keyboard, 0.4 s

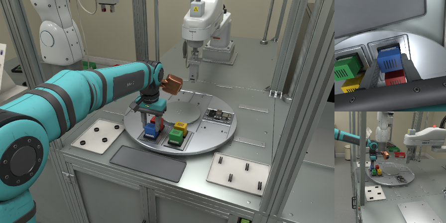R -63 563 773, 0 100 0, -93 0 37, 43. Base. Camera 647, 0 54 84, 100 0 0

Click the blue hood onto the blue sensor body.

> f8 x11
